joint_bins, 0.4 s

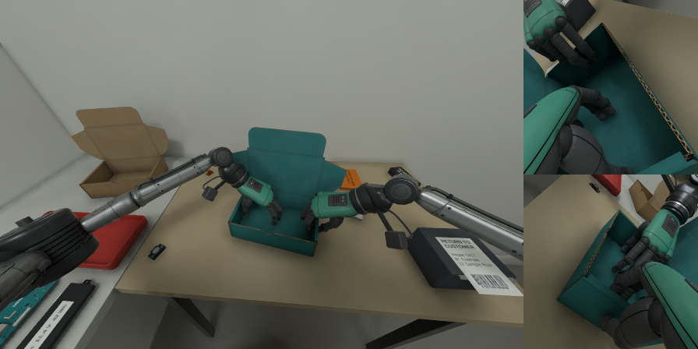R joints 61 57 -60 113 93 -54 -40, 459 -91 40, 9 13 -99, 14 98 14, 4, tips 14 37 122, 24 56 123, 6 56 123, -10 44 57, -22 41 51. L joints 68 38 -63 91 95 -73 -56, 498 64 17, 2 -1 -100, 14 99 -1, 70, tips 15 -4 125, 24 -89 125, 6 -90 125, -10 -40 66, -22 -39 60. Torso joints 196. Base. Head 7 29. Camera 169 10 454, 77 11 -63, 12 -99 -2

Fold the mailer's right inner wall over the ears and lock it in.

102 138 145 125 171 151 82 1 129 129 128 128 127 128 128 127 128 128 128 128 128 128 128 128 128 128 128 128 128 128 148 128 128 128 128 128 128 128 129 127 128 128 128 128 128 128 128 128 128 128 128 128
